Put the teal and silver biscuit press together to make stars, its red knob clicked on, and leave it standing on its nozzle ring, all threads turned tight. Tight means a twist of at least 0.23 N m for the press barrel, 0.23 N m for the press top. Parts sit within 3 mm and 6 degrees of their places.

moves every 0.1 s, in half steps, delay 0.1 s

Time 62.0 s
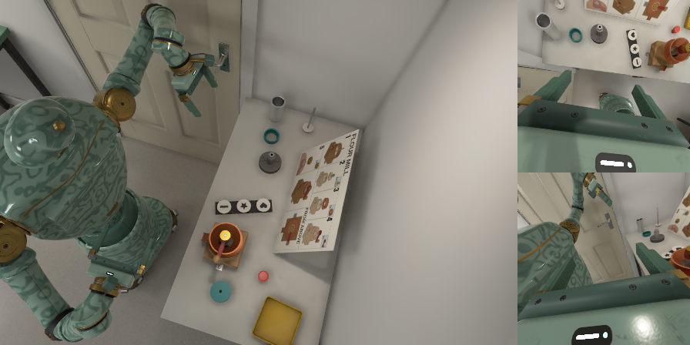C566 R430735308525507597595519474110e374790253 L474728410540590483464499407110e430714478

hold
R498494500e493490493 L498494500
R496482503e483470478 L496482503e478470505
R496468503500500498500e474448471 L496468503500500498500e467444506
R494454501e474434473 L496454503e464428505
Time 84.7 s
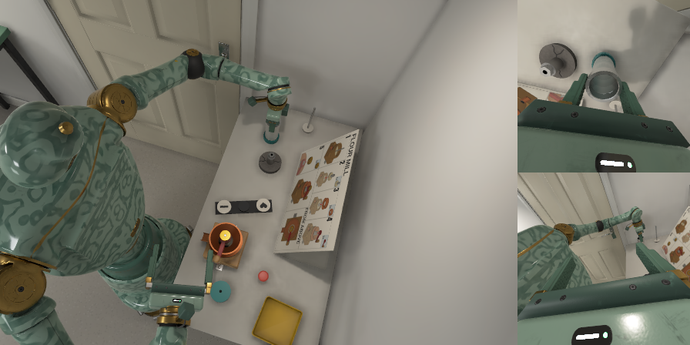C566 R471704291504507600598519494110e416744212 L533785426501600501521499598057e461727444

L500502500500500500500
hold
hold
L500504500500524500500
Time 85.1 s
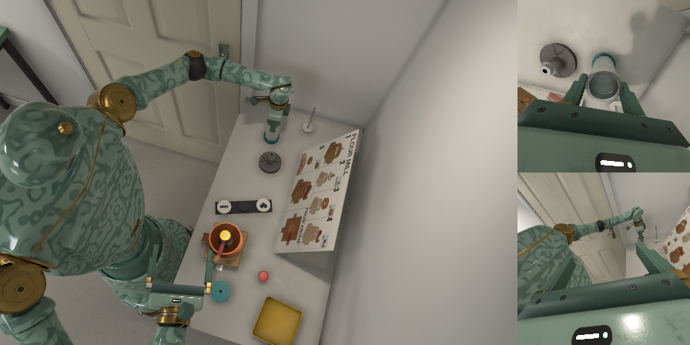C566 R471704291504507600598519494110e416744212 L533785426500600500521500598057e462727443

L500508500500566500500
L498508500502596502500
L498510502502608502500
L498510502500610502500
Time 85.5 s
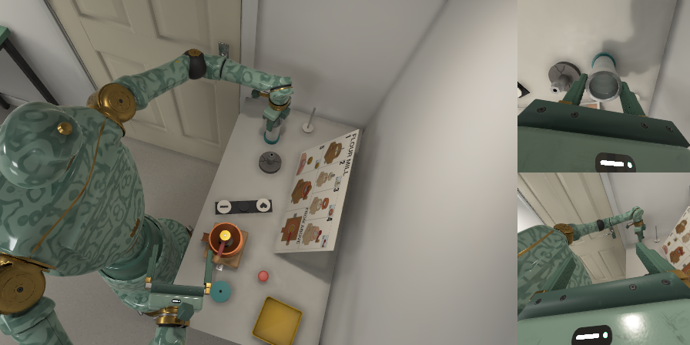C566 R471704291504507600598519494110e416744212 L533785425500600500566500575057e462725443

L498512502500610500500
L498512502502610500500
L498512502502608502500
L498510502502608502500
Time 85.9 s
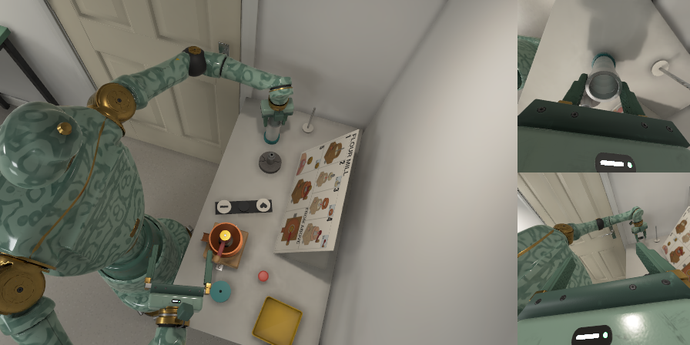C566 R471704291504507600598519494110e416744212 L533785425500600500600500504057e463723444

L498510502500610502500
L498512502500610502500
L498512502502608502500
L498510502502608502500
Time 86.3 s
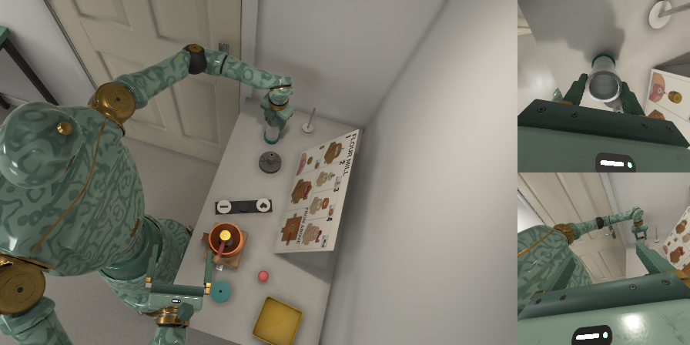C566 R471704291504507600598519494110e416744212 L533785425500600500572499431057e463721445

L498512502500610502500
L496512503500610502500
L496512503502610502500
L498512502502610502500
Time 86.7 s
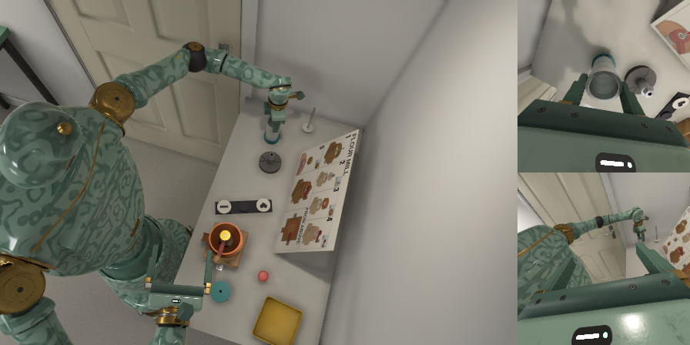C566 R471704291504507600598519494110e416744212 L533785425501600499501499400057e463719445

L498512502502608502500
L498510502502608502500
L498510502502610502500
L498512502502610500500
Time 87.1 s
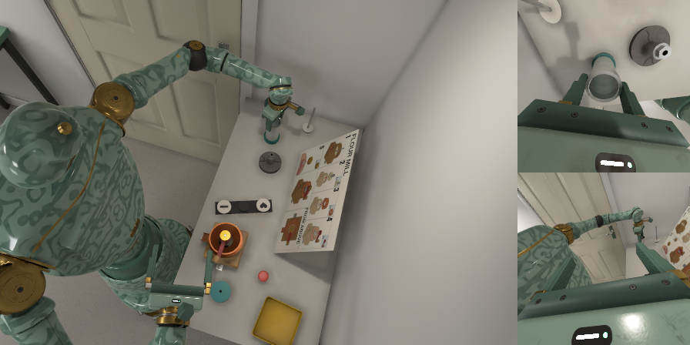C566 R471704291504507600598519494110e416744212 L533786426500600499429500430057e464717445

L498512502502610500500
L498512502502610502500
L498512502502610502500
L498510502502608500500
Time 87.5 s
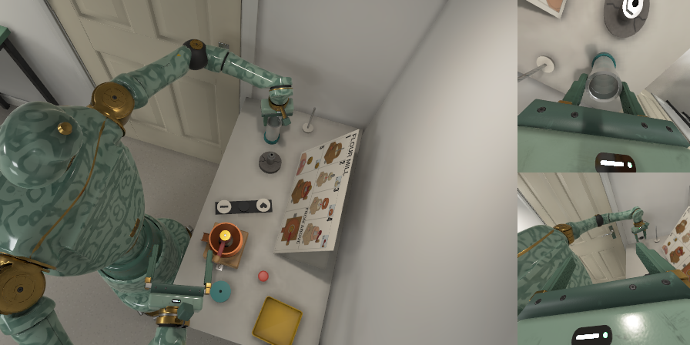C566 R471704291504507600598519494110e416744212 L533786426500600500400500503057e464716445

L496510503500608500500
L498512502500610502500
L498512502502610502500
L498512502500586502500
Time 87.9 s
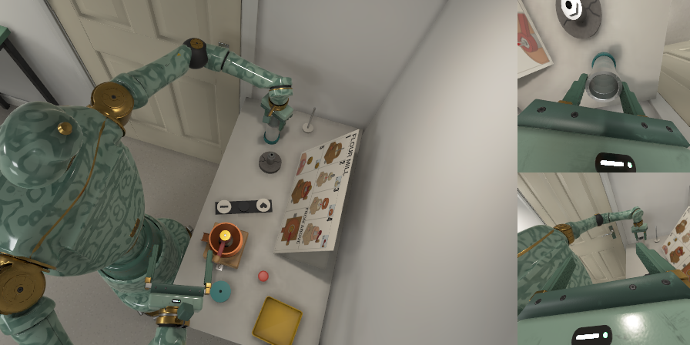C566 R471704291504507600598519494110e416744212 L533786425500600500433500574057e464715445

L496510503500542502500
hold
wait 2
L496506503
L496502503500500502512
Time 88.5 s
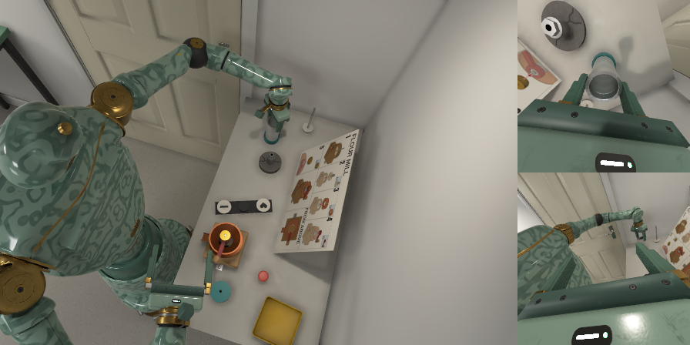C566 R471704291504507600598519494110e416744212 L533786425500600500456501590057e464714445

L496500503500496502500
L498498500500484500500
L500498500502448500500
L500498500502412500500
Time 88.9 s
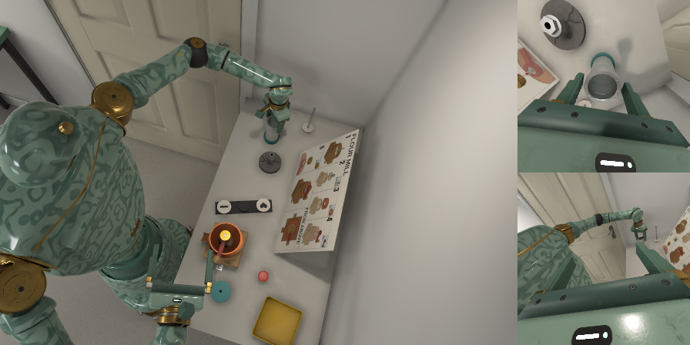C566 R471704291504507600598519494110e416744212 L533786426500600500451500587069e464714445

L500500500500394498500
L498500500500390498500
L498498500500390500500
L498498498500390500500
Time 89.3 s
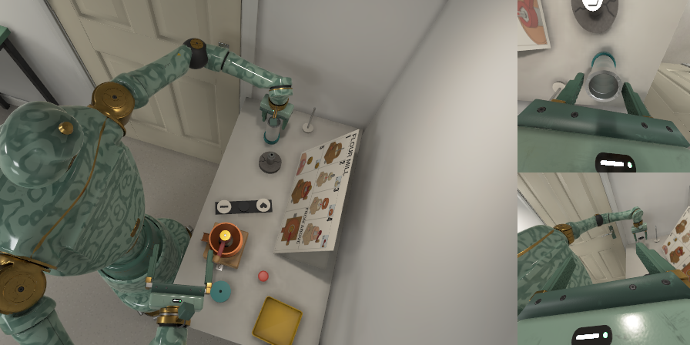C566 R471704291504507600598519494110e416744212 L533786426500600500406500533069e464715445

L500500500500390498500
L500500500500390498500
L500500500500390500500
L498500500500390500500
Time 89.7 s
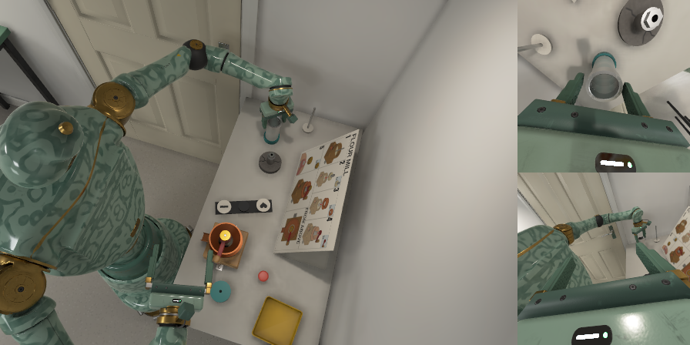C566 R471704291504507600598519494110e416744212 L533786426500600500411500454069e464717445

L500500500500390500500
L500498500500392498500
L498500498502392500500
L498498500502390500500
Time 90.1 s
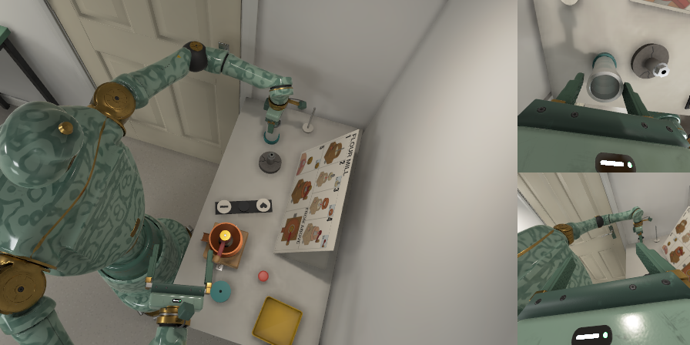C566 R471704291504507600598519494110e416744212 L533786426500600499473499404069e463718445

L500500498500390498500
L500500500500390498500
L498500500500390500500
L500498500500390500500
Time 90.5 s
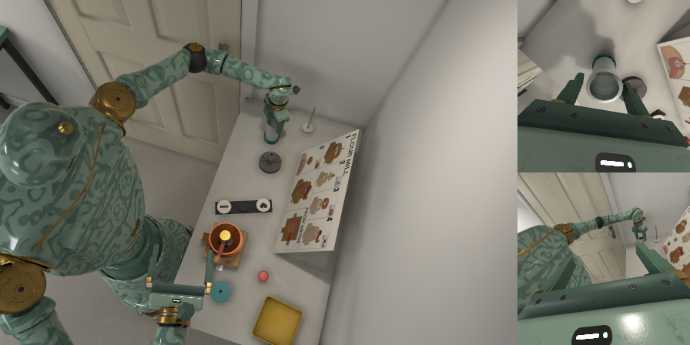C566 R471704291504507600598519494110e416744212 L533786426500600500552500414069e463720445

L500498500500392500500
L498498500500392500500
L498500500502390500500
L500500498502390500500
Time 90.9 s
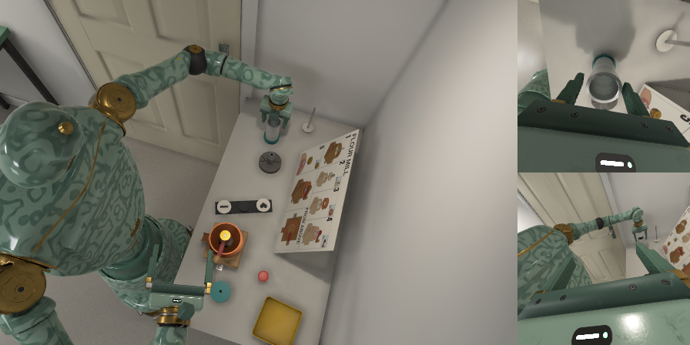C566 R471704291504507600598519494110e416744212 L533786426500600500598500479069e463722444

L500500498500390498500
L500500500500392498500
L498500500500390500500
L498498500500390500500
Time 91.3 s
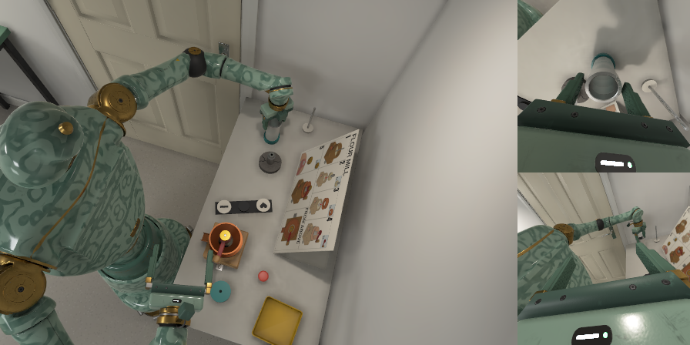C566 R471704291504507600598519494110e416744212 L533786426500600500582500557069e462724444

L500498498500390500500
L500500498500398500500
L500500500500430500500
L498500500500464500460
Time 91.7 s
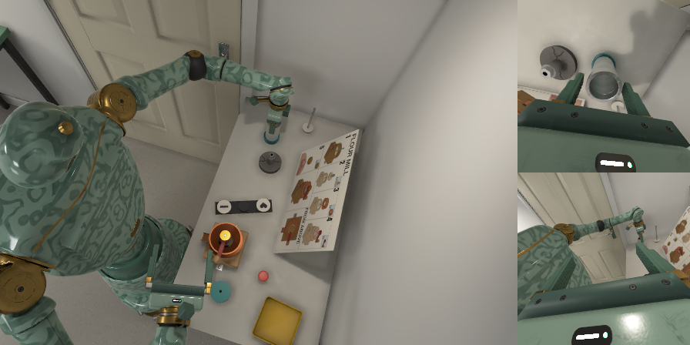C566 R471704291504507600598519494110e416744212 L533786426500600500516500599069e462727443

L498498500500484498460
L500498500500492498460
hold
L500500500
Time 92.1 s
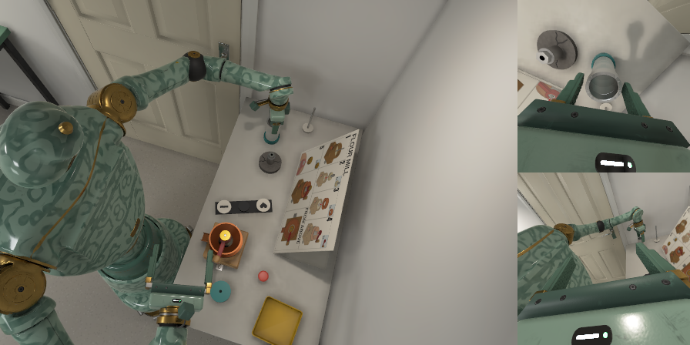C566 R471704291504507600598519494110e416744212 L533786426500600500498500600069e462728443

L498500500502500500460
L498500500500500500490
L498500500500500500490
L500500500500500500490
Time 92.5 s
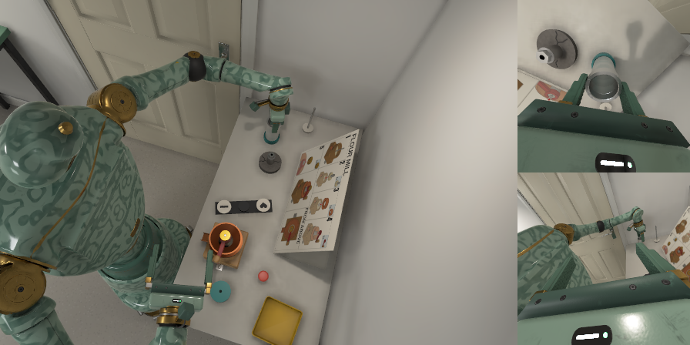C566 R471704291504507600598519494110e416744212 L533786426500600500497500600057e462728443

hold
hold
L498500500500508500500
L498504500500544500500
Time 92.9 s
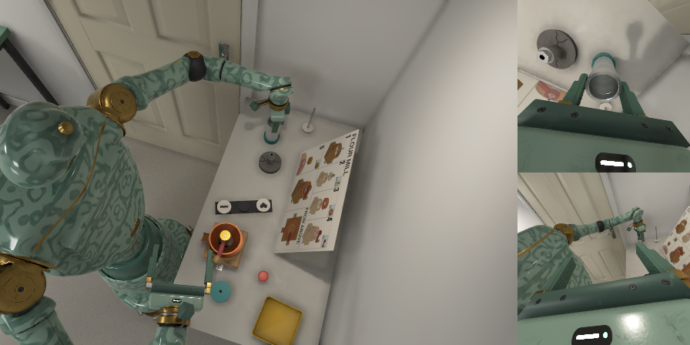C566 R471704291504507600598519494110e416744212 L533786426500600500497500600057e462728443

L500508502500582502500
L500510502500600502500
L498510502502606500500
L498512502502606502500
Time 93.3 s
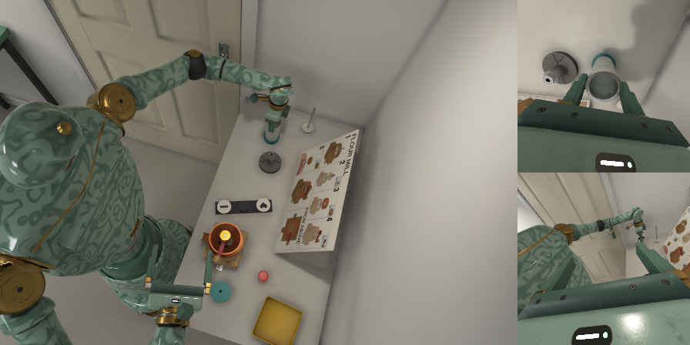C566 R471704291504507600598519494110e416744212 L533786426500600499545500589057e462726443

L500512502502606502500
L500512502502606502500
L500512502500606502500
L498512502500606502500
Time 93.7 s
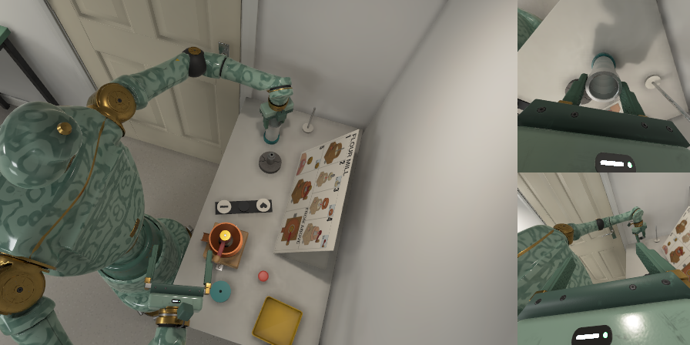C566 R471704291504507600598519494110e416744212 L533786425500600500595500531057e463723444

L498512502500606500500
L498512502500606502500
L500512502502606502500
L498512502502608502500
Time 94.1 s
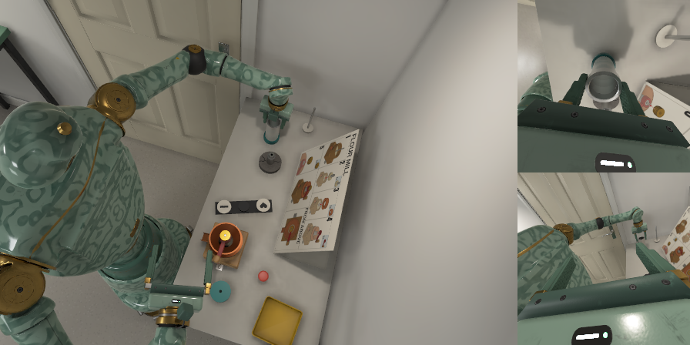C566 R471704291504507600598519494110e416744212 L533786425500600499589499455057e463721444

L498512502500608502500
L498512502500606502500
L498512502502606502500
L498512502502606502500
